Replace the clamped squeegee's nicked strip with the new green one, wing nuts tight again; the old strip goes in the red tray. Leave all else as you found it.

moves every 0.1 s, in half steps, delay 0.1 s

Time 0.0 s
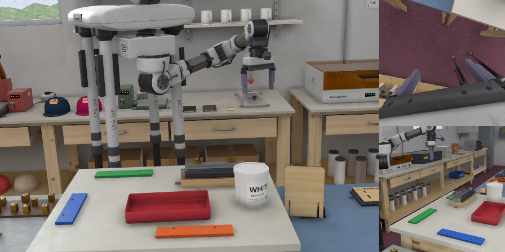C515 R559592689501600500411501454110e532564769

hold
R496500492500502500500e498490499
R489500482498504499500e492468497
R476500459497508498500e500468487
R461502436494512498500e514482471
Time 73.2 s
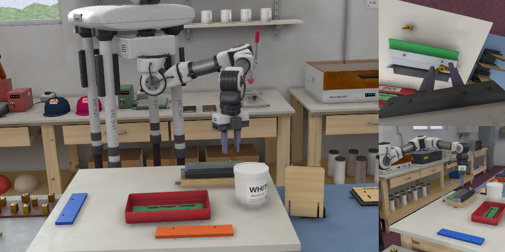C515 R527627613500600500592500539033e545561701

R499522502
R497528500
R498528499
R500524500
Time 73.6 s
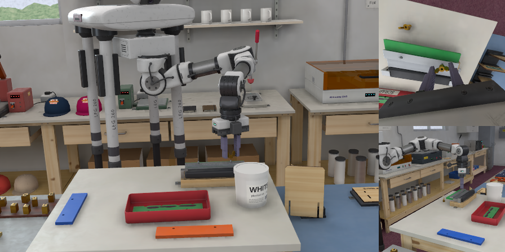C515 R526631614500600500592500539033e546563700

R502514501
R500508500500504500500
R500502500500528500500
R500502500500556500500
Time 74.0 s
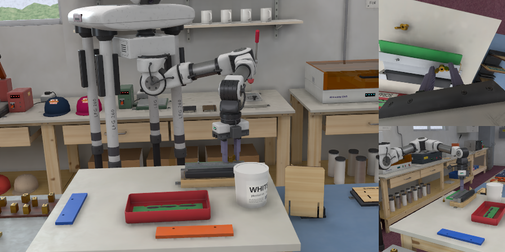C515 R526634614500600500593500537033e546564700

R500502500500572500500
R500502500500570500500
R500502500500544500500
R500502500500518500500
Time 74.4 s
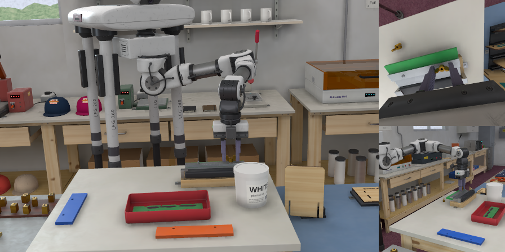C515 R526634614500600501600500491033e546566700

hold
hold
R500502500500500500515
hold
hold
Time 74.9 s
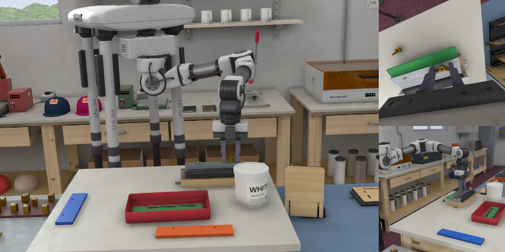C515 R526634614500600501599500488033e546566700

hold
R500500503
R502494517
R507488530
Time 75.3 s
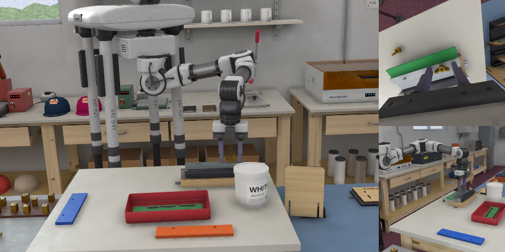C515 R526634614500600501599500488048e546567700

R520484530
R534488521500498500500
R542494507500494500500
R542498497500488500500
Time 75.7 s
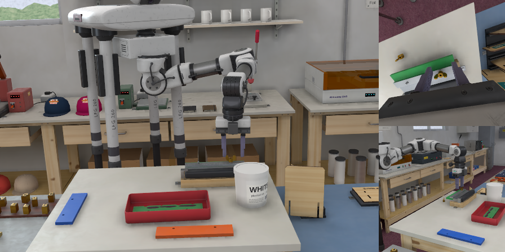C515 R530632619500600500599500488048e547565706

R535500484500486500500
R526502472500486500500
R512502461500486500500
R497502458500484500500
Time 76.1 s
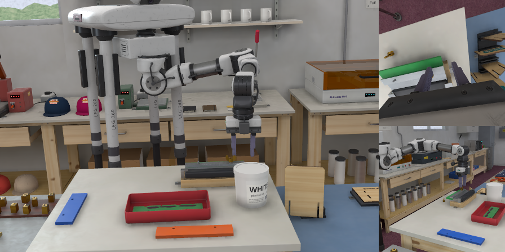C515 R538632616500600500600500497048e547566705

R483500462500484500500
R475500474500486500500e495502474
R468500493500486500500e498502489
R464500511500486500500e501498506
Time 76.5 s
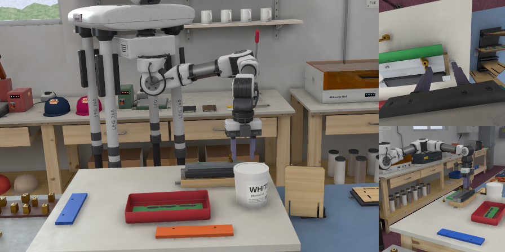C515 R535632609500600501600500508047e546566697

R468500529500484500500e503492522
R479500542500484500500e507494538
R493500550500486500500e508494546
R506500549500486500500
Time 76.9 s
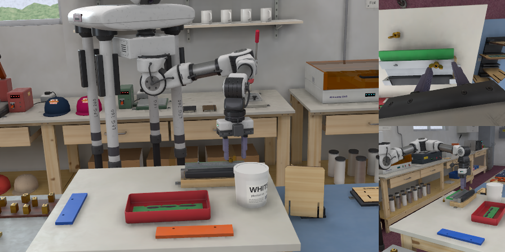C515 R529632614500600500598500519047e546565701

R520500537500486500500
R529500522500486500500
R533500502502486501500
R534500485502484501500
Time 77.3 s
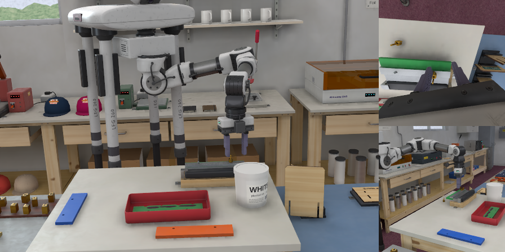C515 R532632621500600500596500529048e547564709

R527500468500484500500
R516502459501486498500
R501502458501486498500
R485502466500486500500
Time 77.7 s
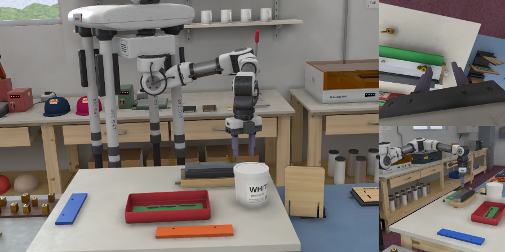C515 R538632616499600501592500539047e547565705

R472500481498484499500
R464498498498484499500
R461498516500486500500
R464500531500486500500
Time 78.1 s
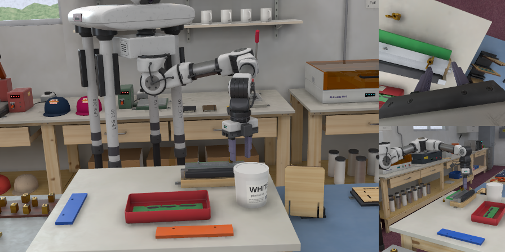C515 R533632612500600501587500549047e546564700

R473500542500486500500
R487500548500486500500
R504500541499486502500
R520500530500484503500
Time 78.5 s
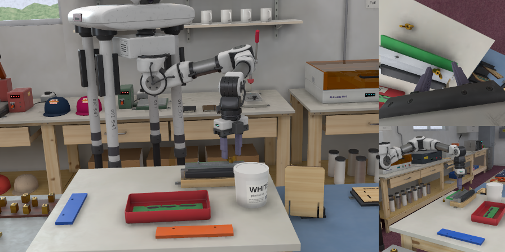C515 R527632620500600500582500557048e546562706

R532500514502484501500
R538500499503486500500
R536500482501486498500
R528502469500486500500
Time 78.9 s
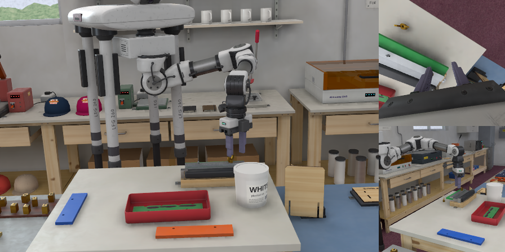C515 R534632623500600501574500567048e547562710

R514502461500484500500
R498502463500486500500
R480500470
R469498482
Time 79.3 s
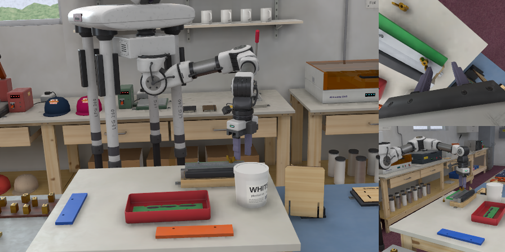C515 R536632616500600501568500573047e546562704

R472498491
R481500498500498500500
R485500494
R481502488
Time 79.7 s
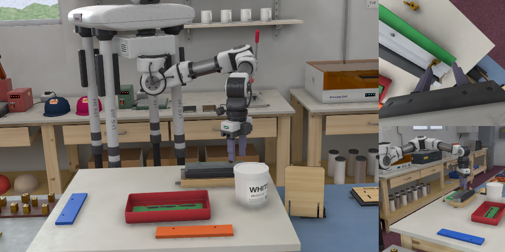C515 R531632614500600501567500574047e546562701

R480508493
R482512504500500500473
R488512509
R492508507
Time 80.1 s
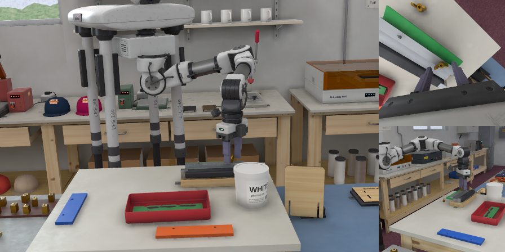C515 R527633613500600501567500575048e545562699

hold
R499502502
hold
hold
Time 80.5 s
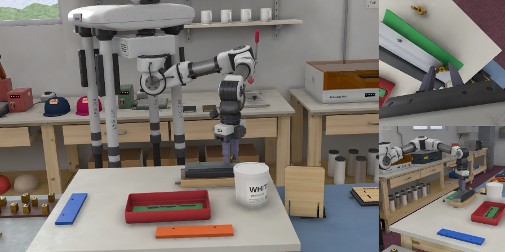C515 R526635614500600501566500575033e545562700

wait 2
R500502500499546502500
R500502500499590502500
R500502500499612502500
R500502500499614502500
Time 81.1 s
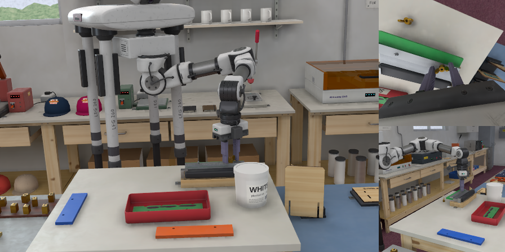C515 R526635614500600501590499543033e546564700

R500502500499614502500
R500502500499612502500
R500502500499612502500
R500502500499606502500
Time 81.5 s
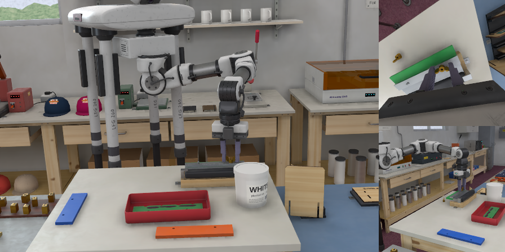C515 R526635614501600501593499464033e546567700

R500502500500568503500
R500502500500528503500
hold
hold
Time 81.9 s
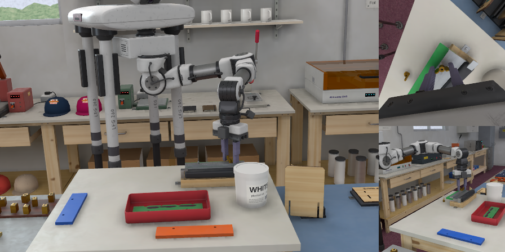C515 R526635614501600500572499430033e547569700

R500502500502534501500
R500502500502568501500
R500502500502584501500
R500502500500586503500
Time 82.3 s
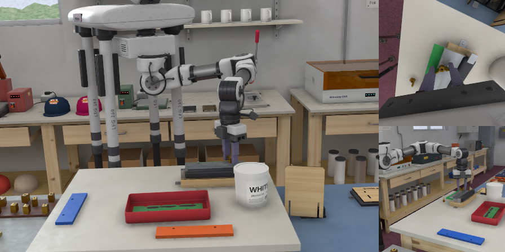C515 R526635614501600500548500412033e547570700

R500502500499588502500
R500502500500582500500
R500502500500554500500
R500502500500524500500
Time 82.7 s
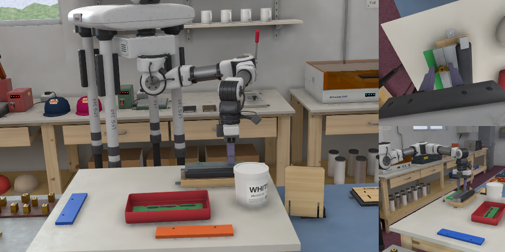C515 R526635614500600500493500400033e547572701

hold
hold
R500502500500504500515
hold
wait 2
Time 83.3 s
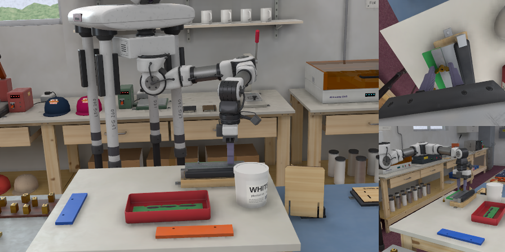C515 R526635614500600500489500401033e547572701

hold
hold
R500498500
R500488500
